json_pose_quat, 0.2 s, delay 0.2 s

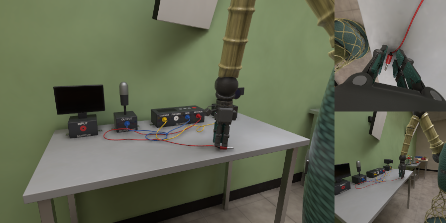R 494 -304 41, 2 2 -100, 56 -83 0, 26. Base. Camera 209 443 372, 58 -77 -26, -80 -60 0
{"arm": {"position": [0.494, -0.304, 0.041], "rotation": [0.004, -0.955, -0.295, -0.014], "gripper": 0.026}, "base": [0.000, 0.000, 0.000]}

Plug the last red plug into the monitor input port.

{"arm": {"position": [0.495, -0.303, 0.024], "rotation": [0.005, -0.956, -0.294, -0.013]}}
